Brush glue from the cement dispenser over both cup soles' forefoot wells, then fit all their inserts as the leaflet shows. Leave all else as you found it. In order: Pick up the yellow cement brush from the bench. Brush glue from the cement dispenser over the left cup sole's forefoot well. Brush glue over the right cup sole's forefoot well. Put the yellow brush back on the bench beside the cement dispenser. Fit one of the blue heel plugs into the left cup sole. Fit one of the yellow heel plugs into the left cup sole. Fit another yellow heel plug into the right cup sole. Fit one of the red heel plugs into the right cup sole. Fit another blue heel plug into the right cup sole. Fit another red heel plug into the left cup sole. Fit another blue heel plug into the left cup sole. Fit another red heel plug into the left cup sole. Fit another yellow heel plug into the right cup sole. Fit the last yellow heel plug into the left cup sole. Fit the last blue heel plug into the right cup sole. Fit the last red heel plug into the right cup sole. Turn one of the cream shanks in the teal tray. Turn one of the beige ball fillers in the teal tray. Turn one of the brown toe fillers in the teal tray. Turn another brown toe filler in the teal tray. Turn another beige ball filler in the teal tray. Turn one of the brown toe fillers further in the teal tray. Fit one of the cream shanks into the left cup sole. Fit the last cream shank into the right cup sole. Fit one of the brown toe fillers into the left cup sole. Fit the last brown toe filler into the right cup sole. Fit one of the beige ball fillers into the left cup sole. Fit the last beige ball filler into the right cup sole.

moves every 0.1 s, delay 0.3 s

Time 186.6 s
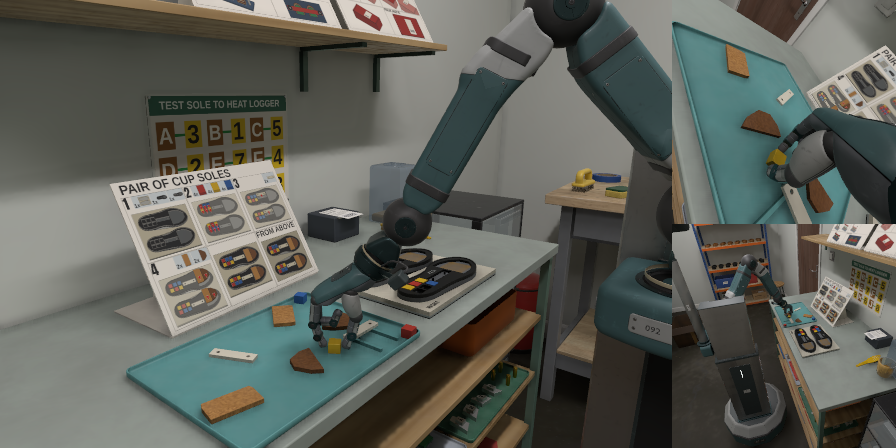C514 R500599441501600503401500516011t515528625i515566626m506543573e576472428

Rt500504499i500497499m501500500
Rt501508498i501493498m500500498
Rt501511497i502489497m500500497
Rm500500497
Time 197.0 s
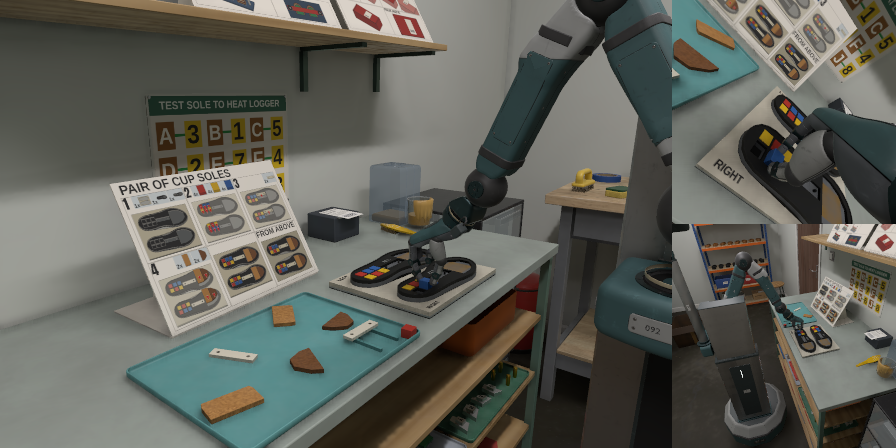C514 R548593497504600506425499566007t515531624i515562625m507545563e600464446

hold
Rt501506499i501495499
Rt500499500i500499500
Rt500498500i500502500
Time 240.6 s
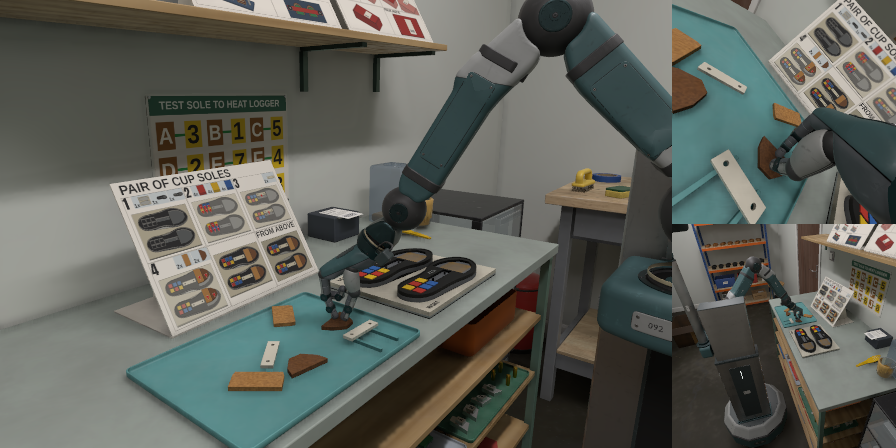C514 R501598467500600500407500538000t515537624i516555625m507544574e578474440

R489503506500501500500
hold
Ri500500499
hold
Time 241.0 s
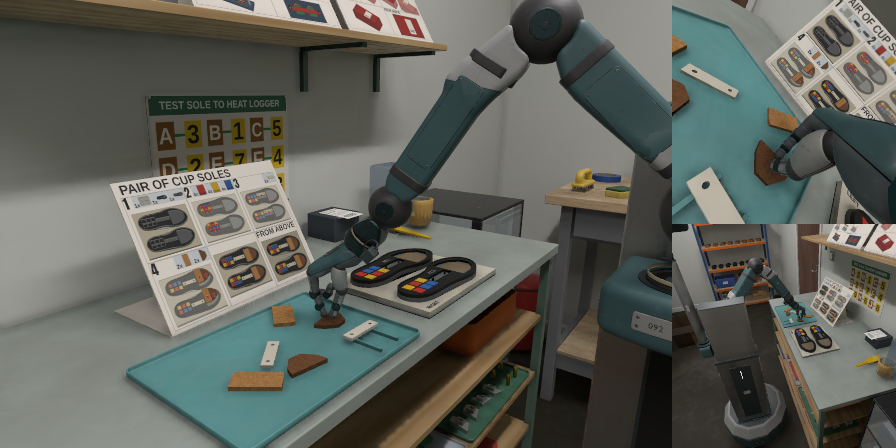C514 R496598470500600500407500538000t515536625i516556626m507544574e575477441

Rt500501500
Rt501501499
hold
R500500501t501497499i500503500
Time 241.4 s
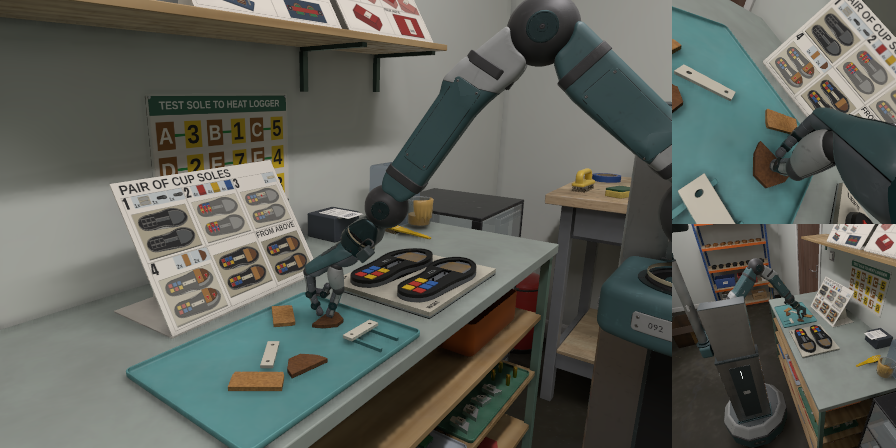C514 R495598470500600500408500538000t514537625i516556625m507544574e574478442

R500491502499503501500t501497500
R502483503496508503500t500490500i499509500
R505482506490518507500t500481501i499519501
R507489508487523508500t500491500i499509500
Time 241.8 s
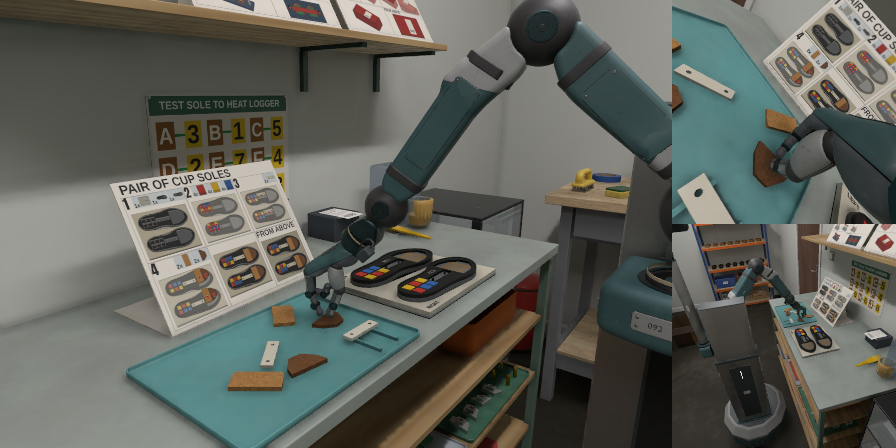C514 R495598470500600499408501539000t515536624i516558625m507544574e574478442

R505500506489518506500t500485500i500515500
R503507503494510503500
R501506502
R500502501500501501500
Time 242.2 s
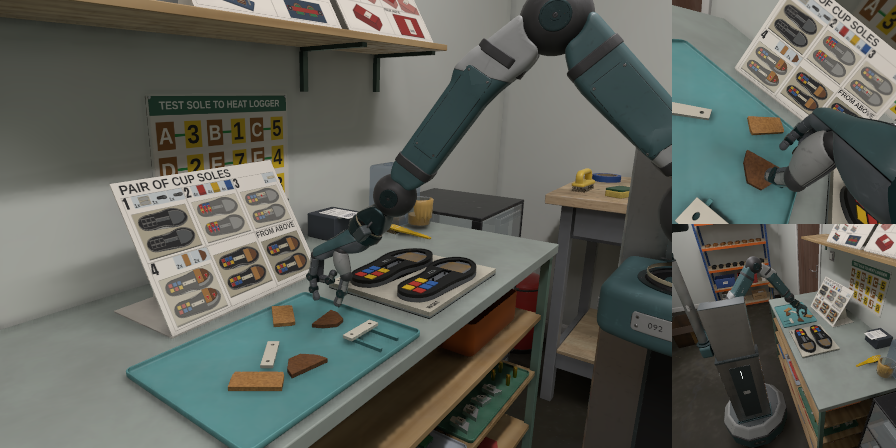C514 R496592472490599486420500560020t515522624i515572625m507544574e579474441

hold
hold
hold
hold
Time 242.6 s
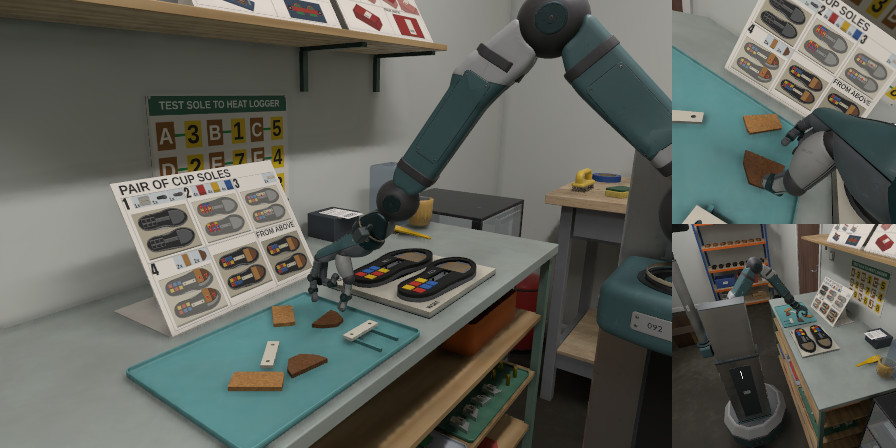C514 R497594473486598484424500565034t515513624i515581625m507544574e578475442

hold
R503505493500499500500
R505511487500498500500
R504515489
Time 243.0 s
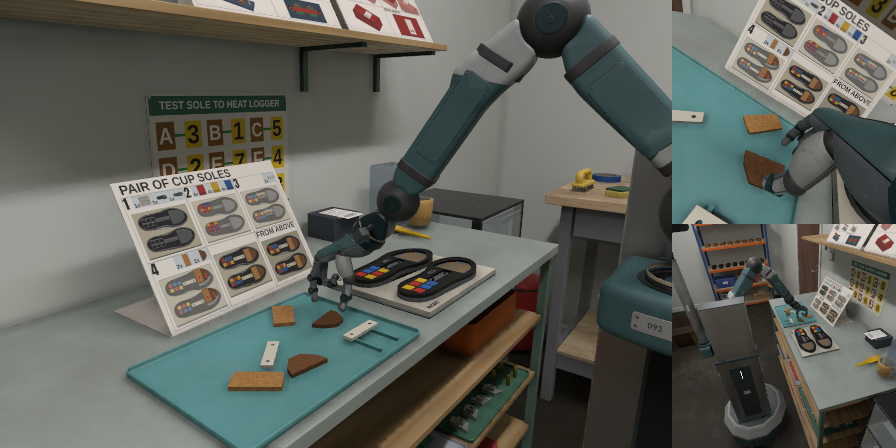C514 R497594473486598484424500565034t515513624i515581625m507544574e578475442

R501516496500499500500t500506500i500495500
R500511499
R500504499i500495500
Rt500505500i500495500
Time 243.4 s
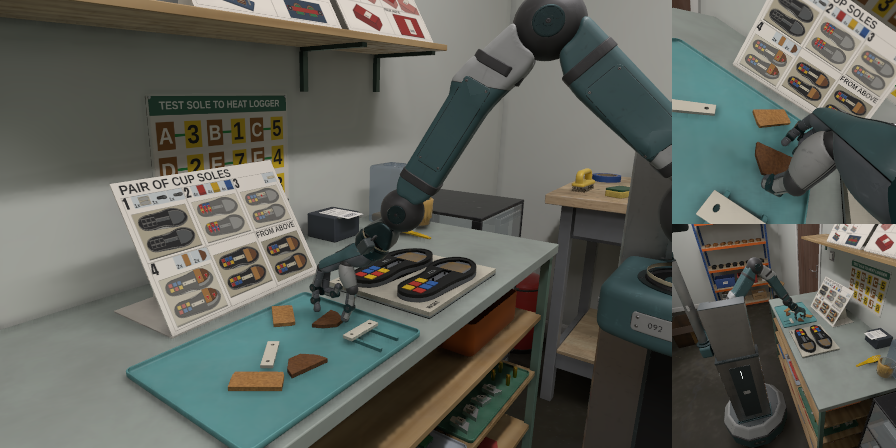C514 R498599469487598484422500563034t515513624i515581625m507544574e577476442

Ri500496500
Rt500504500
R500502501500500500500t500501500
Rt500505499i500496499m500499499
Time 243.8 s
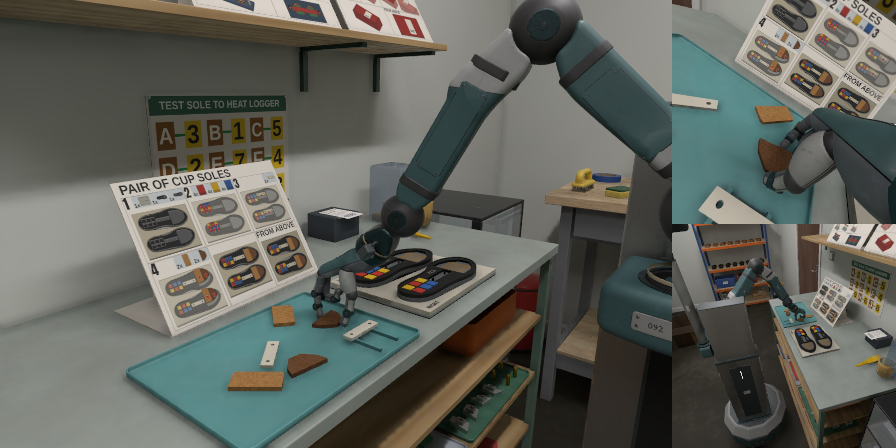C514 R498600469487598484422500563027t515517624i515574625m507544574e575477442

Rt500507499i500493499m500500497
hold
R499501499501499500500m500500497
R497501495503494498500t500507499m500500497
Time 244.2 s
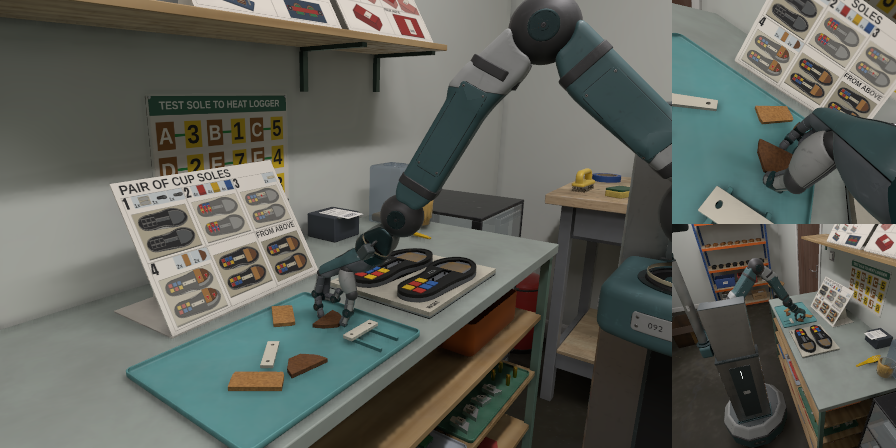C514 R498600469487598483422501563025t515518624i515572625m507544573e575477442

R494501490506487496500m500500497
R491501485510481494500i501494499m500500497
R490501482513476493500
R491501481515474494500m500500497
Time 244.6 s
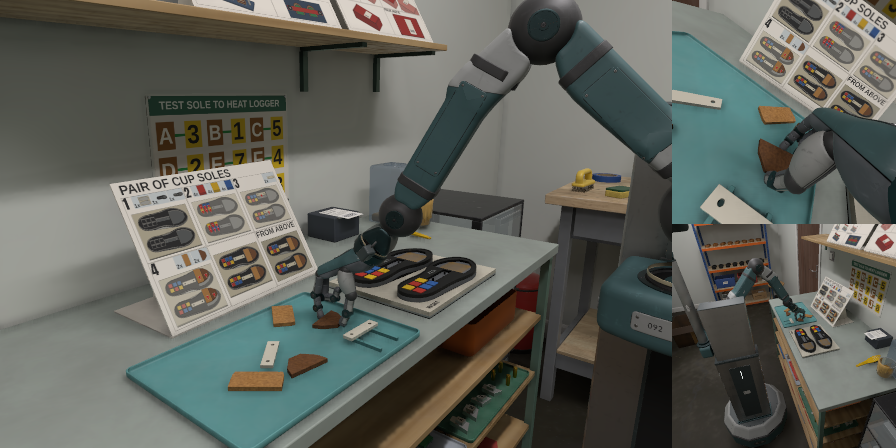C514 R498600468490598486419500558024t514519624i515571625m507544569e575477442

R492501481516473495500
R493502481516473496500
R493502481517474498500
R494502482517474500500
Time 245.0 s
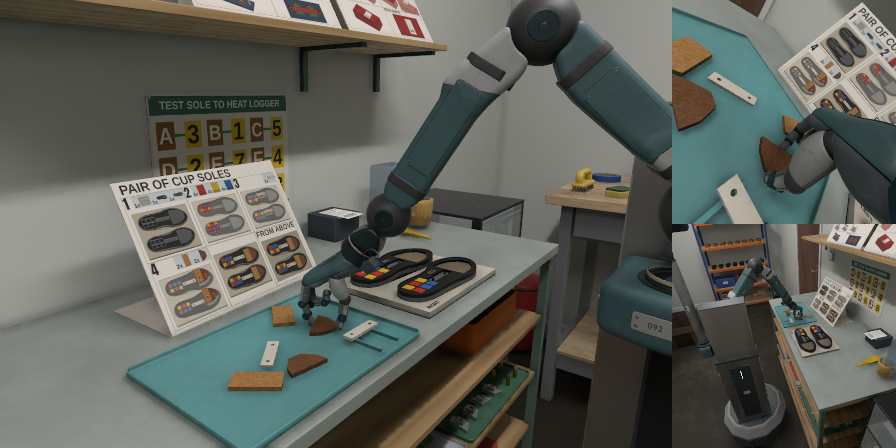C514 R494600462501600504404499527023t515519624i515571625m507544566e573478439

R496502484518475501500
R498502488519476503500
R500502491520478505500
R501502494518482505500
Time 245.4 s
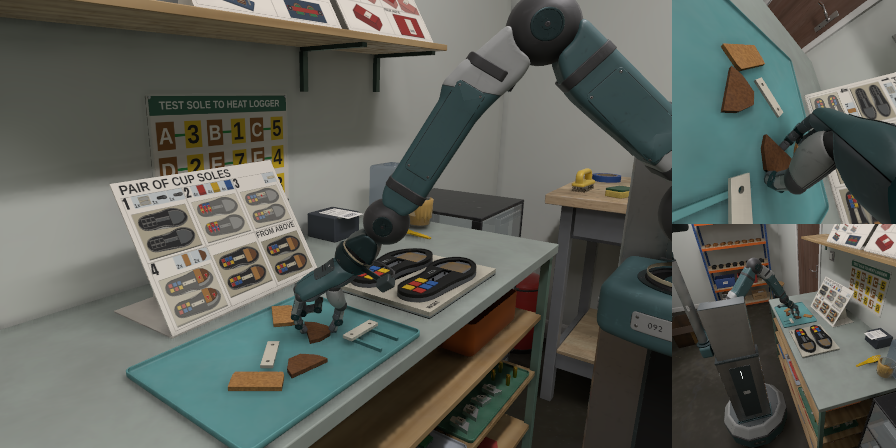C514 R492600455497596528401499490023t514519624i515571625m507544565e572478435

R502502497514487504500
R501502499508493503500
Rt502506500i501495499
Ri501494499
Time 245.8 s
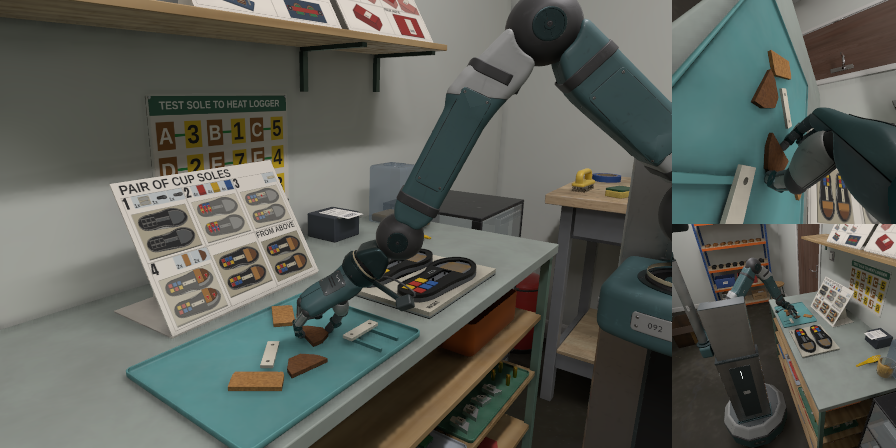C514 R491601453479585549408500461023t514519624i515571625m507544565e571478432

hold
Rt501505499i500496499
Rt500502500i500499500
R499499499t500499500i500501500
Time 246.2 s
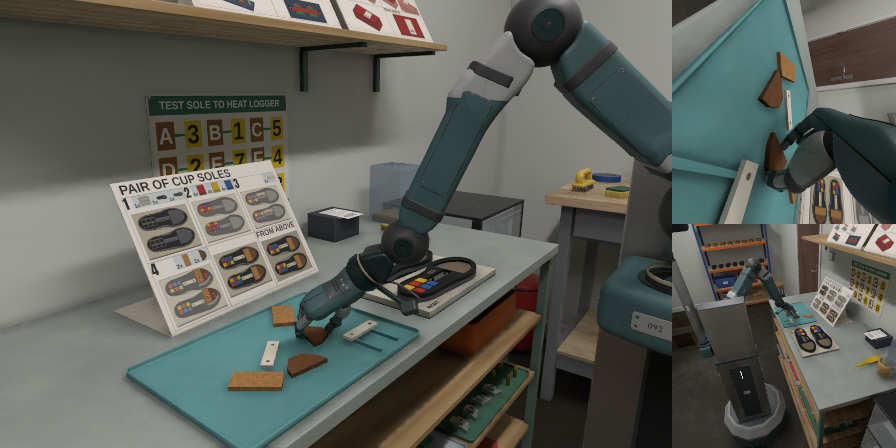C514 R491601453476582552409500458023t515519624i515571625m507544565e571478432

R499490499t500497500i500503500
R495481498498501500500t500499500i500501500
R476480491492505499500t500496500i500506500m500500502
R454485483485509498500i500506500m500499505
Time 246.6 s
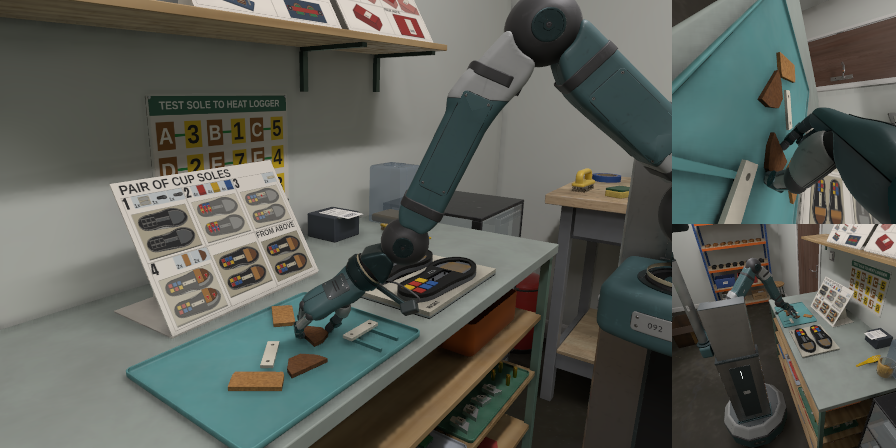C514 R491599453476582552409500458025t515518624i515572625m507544565e572478432

R439491478480513497500m500500506
R435492476479515496500i500503500m499500506
R435492474479516496500
R435493473480516496500t500499500i500502500m500500503
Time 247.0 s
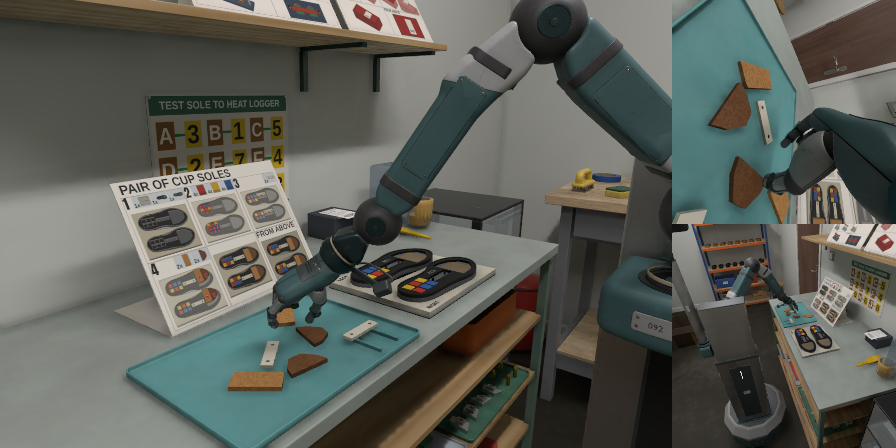C514 R478593448482589541406497466031t514515624i515578625m507543568e571478430

R435496474481517496500
R440499476483516497500t501499500m500500501
R458507483488512498500
R478513490494507499500
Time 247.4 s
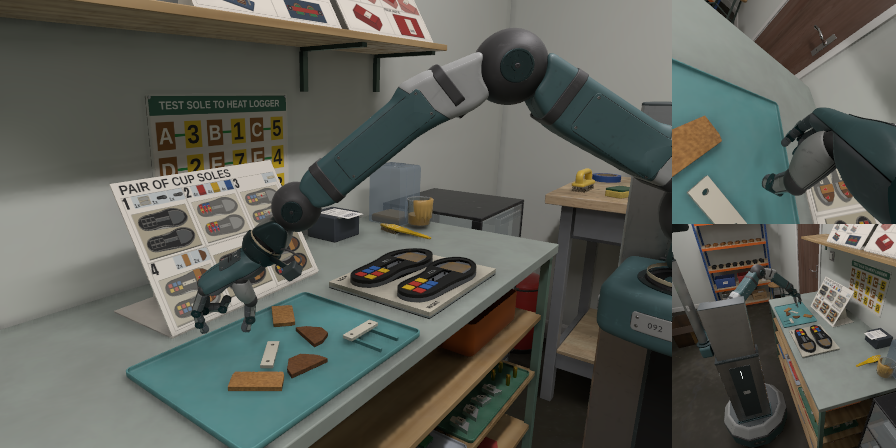C514 R452591437496599516401497490033t514514624i515580625m506544573e559491427

R492510496
R497504499
R499500500500500501500
hold
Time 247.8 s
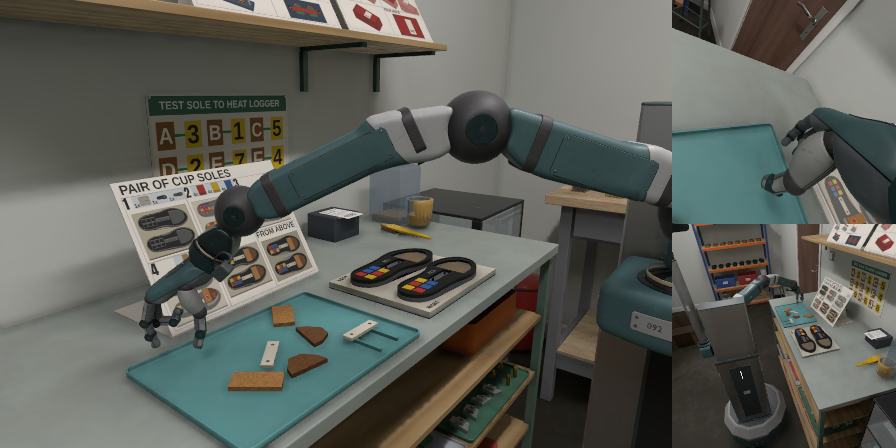C514 R437594430501600502400501505034t515513624i515581625m506544574e549511425

hold
hold
hold
hold
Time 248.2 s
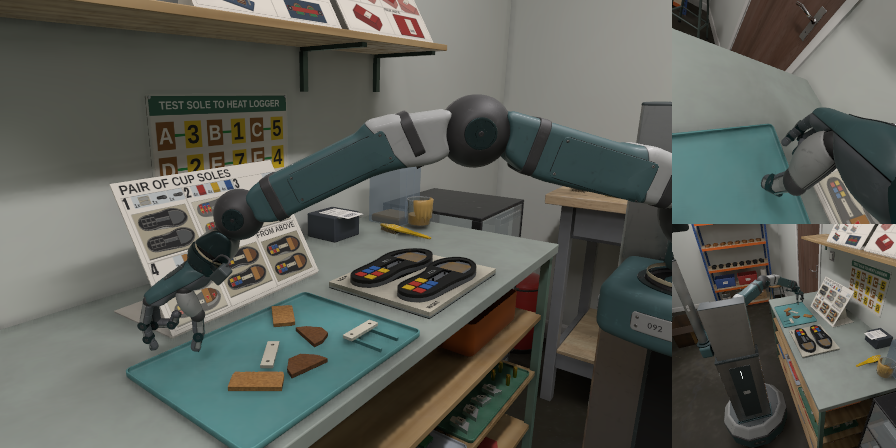C514 R437594430501600501400501506034t515513624i515581625m506544574e548512425

hold
B497500500
B487500500
B474500500
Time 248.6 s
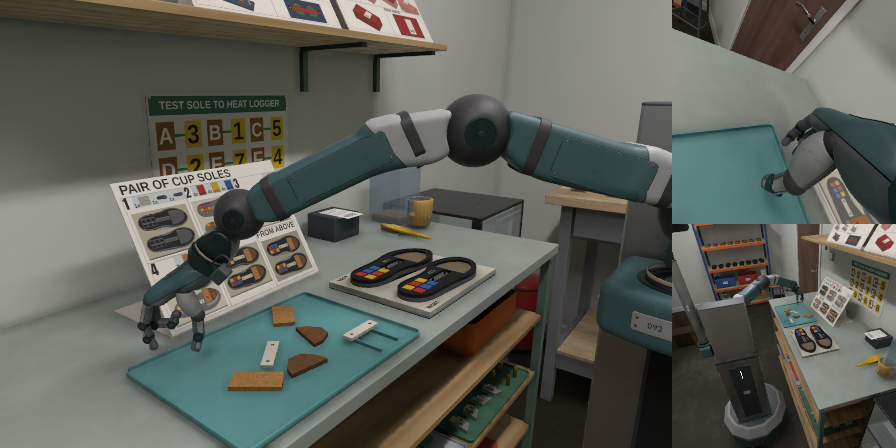C514 R437594430501600501400500506034t515513624i515581625m506544574e548512425

B461500500
B450500500
B441500500
R501499501 B437500500
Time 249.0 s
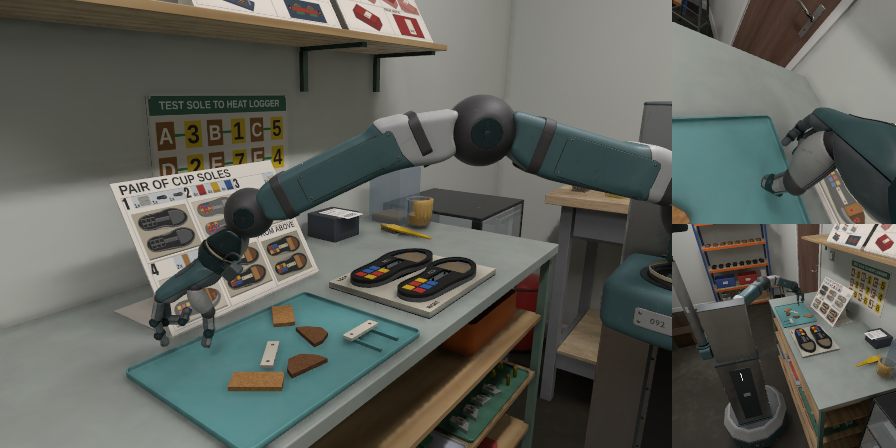C514 R441595436501600502400501505034t515513624i515581625m506544574e552512429

B436500500
B437500500
B442500500
B451500500
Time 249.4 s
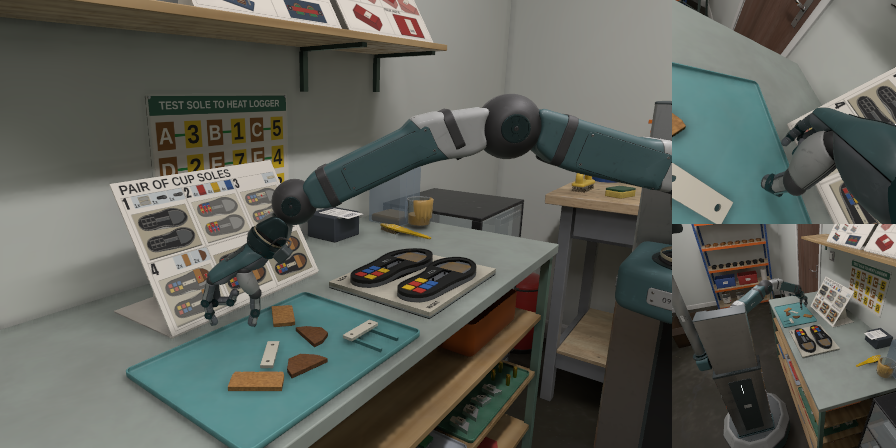C514 R458594455500600501400500506034t515513624i515581625m506544574e567512447

B462500500
B474500500
B488500500
hold
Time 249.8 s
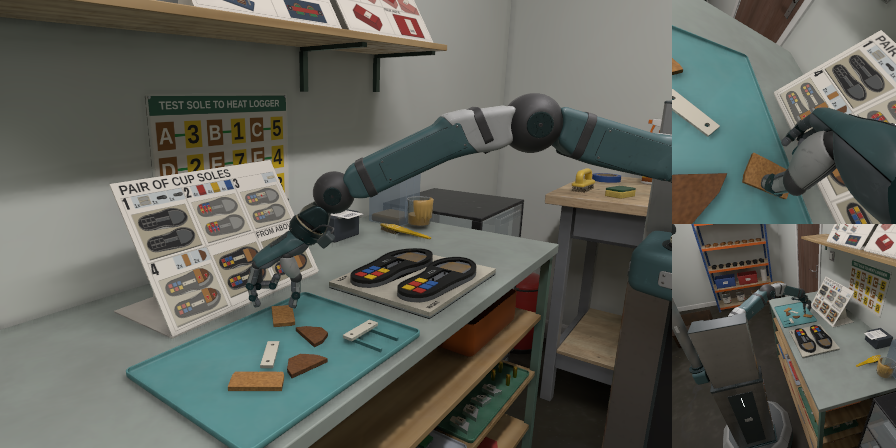C514 R473594472500600501400500506034t515513624i515581625m506544574e583512465

hold
hold
hold
hold
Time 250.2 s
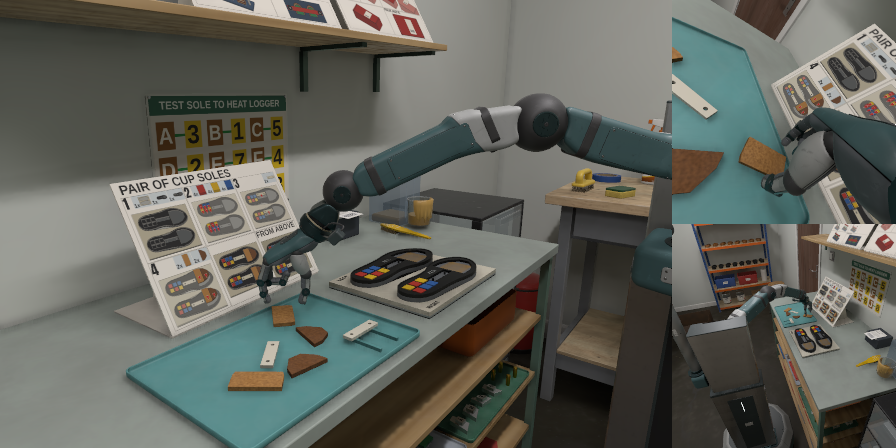C514 R475594475501600502400500506034t515513624i515581625m506544574e587512470

hold
hold
hold
hold
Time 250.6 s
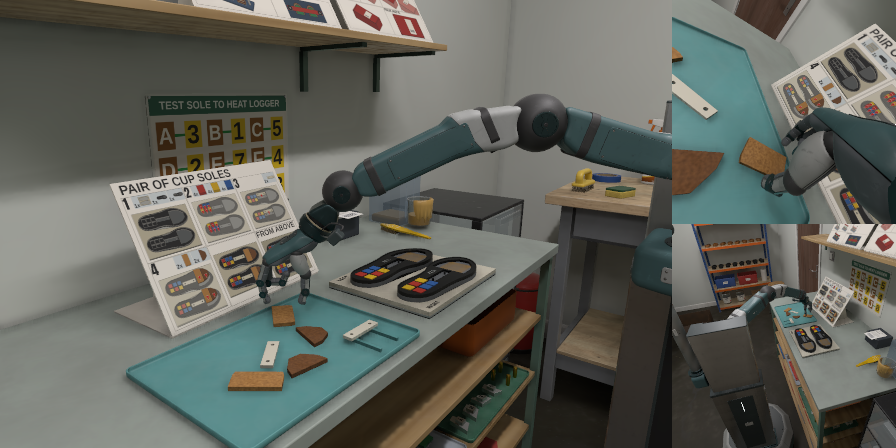C514 R475594475501600502400500506034t515513624i515581625m506544574e587512470

hold
hold
R499506497
R498513495500499501500
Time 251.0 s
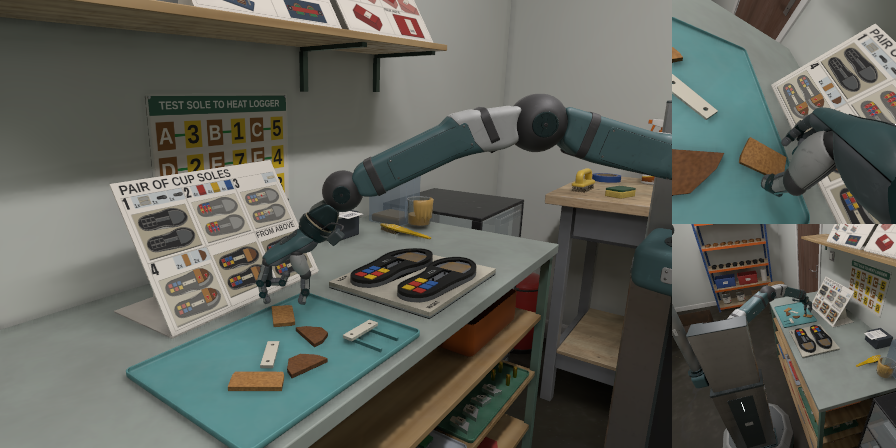C514 R475594475501600502400500505034t515513624i515581625m506544574e587512470

R498516496
R499515498t500505500i500495500
R500508500
R501503500t500505500i500495500
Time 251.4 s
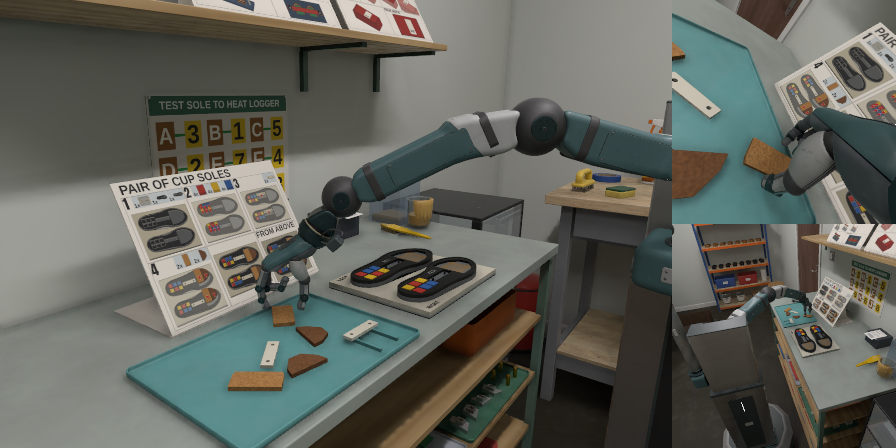C514 R475598474500600502400500505034t515513624i515581625m506544574e586513470

Rt500504500i500496500
Rt500504500i500496500
Rt500504500i500496500
Rt500501500i500499500
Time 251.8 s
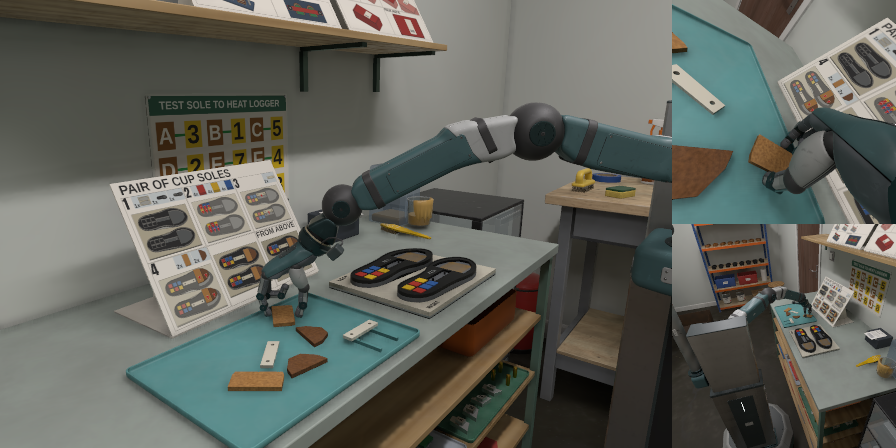C514 R475600474500600502400500505028t515517624i515576625m506544574e586515470

Rt500505499i500496499m500500499
Rt500507499i501494499m500500497
hold
R500501500501499500500t500507499m500500497
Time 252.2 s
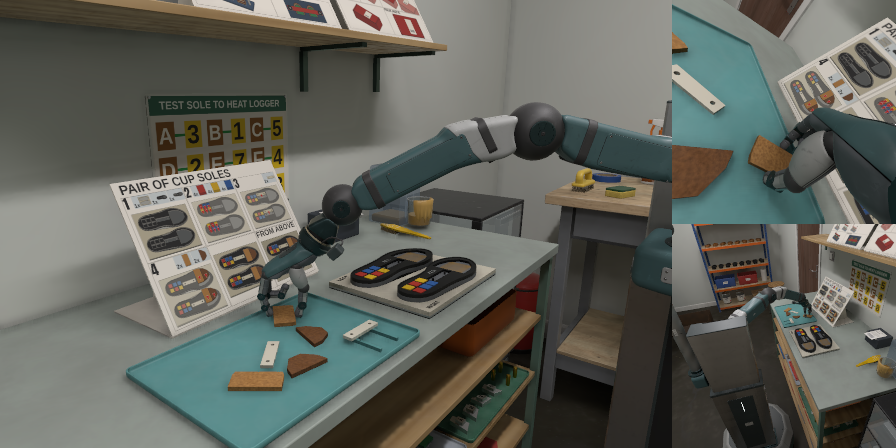C514 R475600474500600502400500505026t515518625i515574625m506544574e586515470

R503501500504494500500m500500497
R508501499508489500500m500500497
R512501498513483501500i500494499m500500497
R514502497516479502500
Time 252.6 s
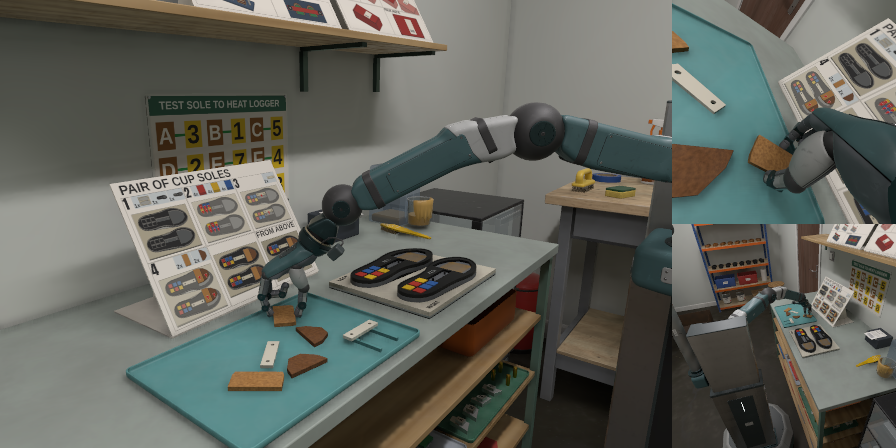C514 R475600474500600503400500503024t516519624i516572625m506544570e586515470

R516502497518477504500m500500497
R516502497519477505500
R513502498519478507500
R509503498519479508500
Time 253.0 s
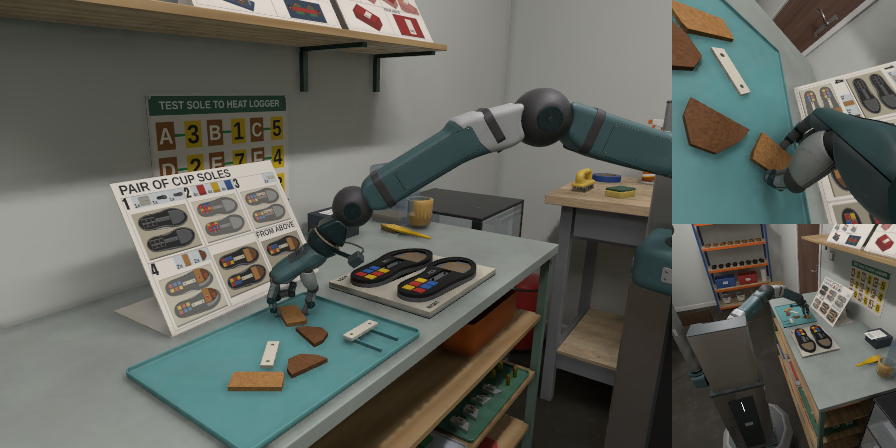C514 R480600474494598521402499478022t515521624i515573625m506544567e588509469

R506503498516483508500
R504502498512488507500
R502501499507493504500
hold
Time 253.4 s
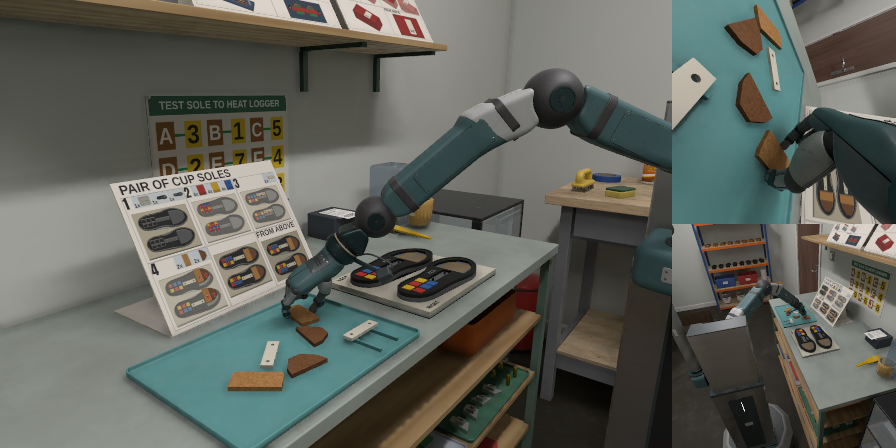C514 R484601474475587542414500449022t515521624i515573625m506544565e591502467

hold
R499501499t501502500i501496500m500501500
R498500499t500501500i500499500m500501500
R499492499t500499500i500501500m500499500
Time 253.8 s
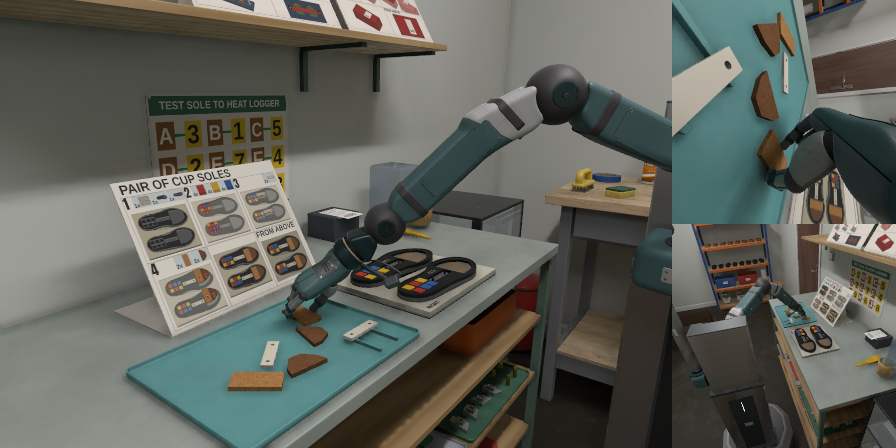C514 R484601474467582547419500442022t515521624i515572625m506544565e592500467

R501481501t500497500i500504500m500499500
R512472510498503500500t500496500i500505500
R525471520496507499500t500496500i500505500m500500504
R538480531493512498500t500497500m500500506
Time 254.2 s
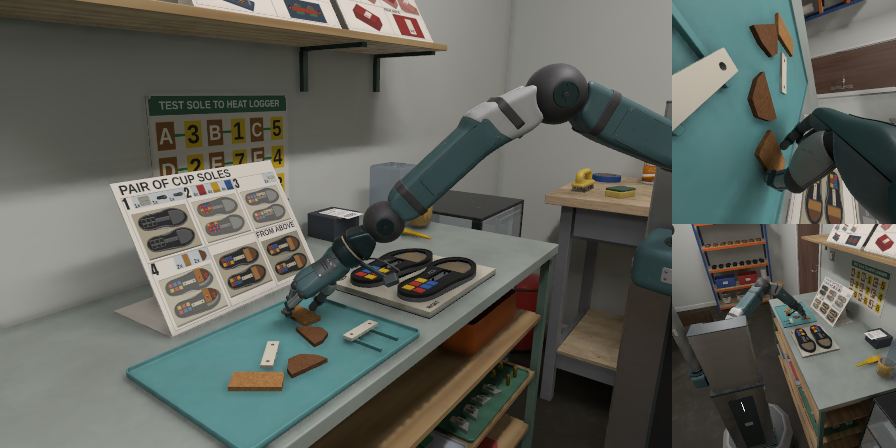C514 R484599474467582547419500442023t515520624i515573625m506544565e592500466

R547491538492515498500m500500506
R553497543491516498500i500501500m500500505
R554498544491517498500t500499500
R554498544491518498500m500500502
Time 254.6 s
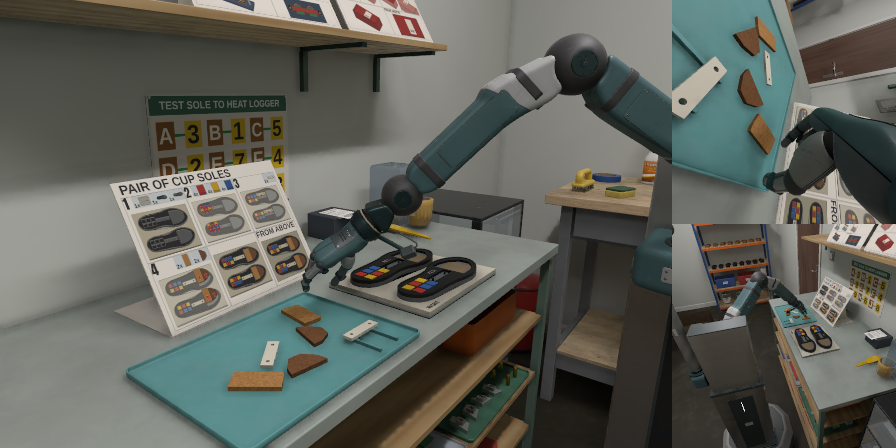C514 R496589483473586544412497452030t515516624i515578625m506543570e600488469

R553498545491519498500i500501500
R554498546491519498500
R554498546492520498500t500499500
R555498545492521499500
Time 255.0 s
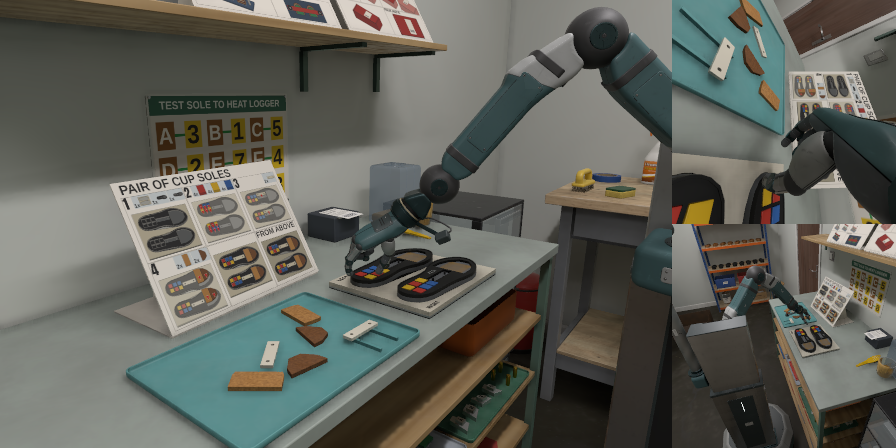C514 R518588499485591538403494476031t515515624i515579625m506543573e611477476

R555498546492522499500
R555498546492522500500
R555498546492523500500i500501500
R556498547492524501500
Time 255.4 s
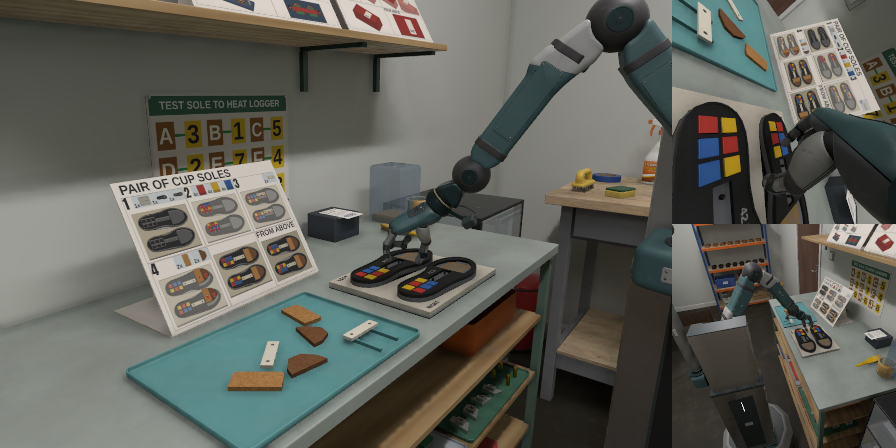C514 R541588517496596529400494505032t515514624i515579625m506543574e622470482

R556498547492525501500
R557499547493525501500
R557499547493525502500t500499500
R556500545493525502500
